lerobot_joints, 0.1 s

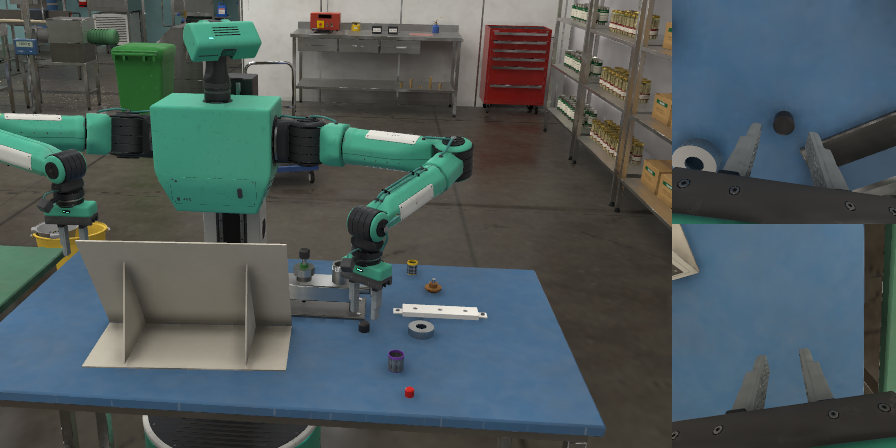R joints 104 65 -105 132 -87 84 -113, 422 -271 971, 0 1 -100, 0 -100 -1, 33. L joints 92 75 -103 111 86 -79 1, 503 429 892, 1 0 -100, -58 -81 0, 48. Torso joints 614. Base. Camera 1964 462 1634, -94 -7 -34, -8 100 2
{"right_j1.pos": 104.4, "right_j2.pos": 64.7, "right_j3.pos": -105.0, "right_j4.pos": 132.3, "right_j5.pos": -86.9, "right_j6.pos": 84.0, "right_j7.pos": -113.3, "right_grip.pos": 30, "left_j1.pos": 91.9, "left_j2.pos": 74.6, "left_j3.pos": -103.3, "left_j4.pos": 111.1, "left_j5.pos": 86.0, "left_j6.pos": -78.6, "left_j7.pos": 1.2, "left_grip.pos": 43, "t1.pos": 613.5, "forward.pos": 0.0, "left.pos": 0.0, "turn_left.pos": 0.0}

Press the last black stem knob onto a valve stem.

{"right_j1.pos": 104.4, "right_j2.pos": 64.7, "right_j3.pos": -105.0, "right_j4.pos": 132.3, "right_j5.pos": -86.9, "right_j6.pos": 84.0, "right_j7.pos": -113.3, "right_grip.pos": 30, "left_j1.pos": 91.2, "left_j2.pos": 74.5, "left_j3.pos": -103.5, "left_j4.pos": 110.8, "left_j5.pos": 85.5, "left_j6.pos": -77.8, "left_j7.pos": 1.2, "left_grip.pos": 43, "t1.pos": 613.5, "forward.pos": 0.0, "left.pos": 0.0, "turn_left.pos": 0.0}
